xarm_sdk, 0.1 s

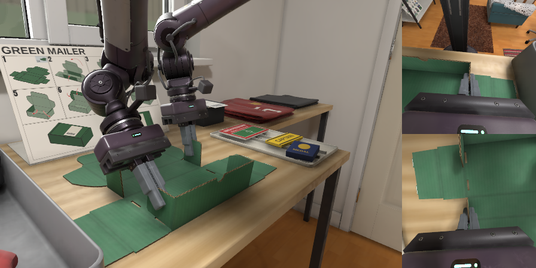R 524 -100 35, -26 0 -97, 1 100 0, 2. L 381 111 46, -71 -1 -70, -1 100 0, 2. Base. Camera 78 354 276, 64 -70 -30, -73 -68 4
right.set_servo_cartesian([523.7, -99.5, 34.7, -180.0, -15.1, 179.7])
right.set_gripper_position(17)
left.set_servo_cartesian([381.2, 110.8, 46.0, -179.8, -45.2, -179.5])
left.set_gripper_position(17)
base.move(0.0, 0.0, 0.0)

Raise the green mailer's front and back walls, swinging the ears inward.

right.set_servo_cartesian([524.0, -100.1, 33.4, -179.9, -15.1, 179.5])
right.set_gripper_position(0)
left.set_servo_cartesian([385.0, 108.9, 43.5, -180.4, -44.9, -179.8])
left.set_gripper_position(2)
base.move(-0.1, 0.1, 0.0)
